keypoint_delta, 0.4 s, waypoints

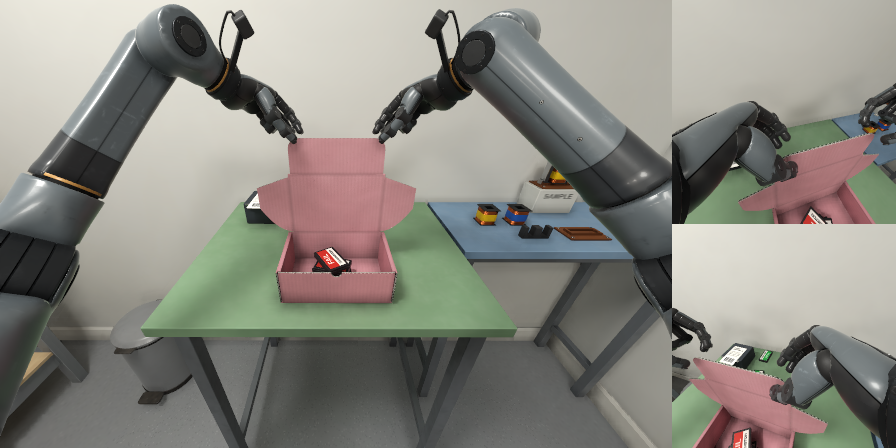R 97 90 531, -62 78 5, 1 -5 100, 30, tips 17 23 124, 26 69 125, 6 70 125, -13 40 66. L -89 91 534, 61 79 4, 0 5 -100, 31, tips 17 -23 123, 26 -71 124, 6 -70 124, -13 -40 67. Base. Head 0 30. Camera 412, 0 50 87, 100 0 0

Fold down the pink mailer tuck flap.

R482521498499500514499502486t500506500i500492500m500492500r500500500 L518521499500499514500500490t500494500i500507500m500508500r500500500 B500500500
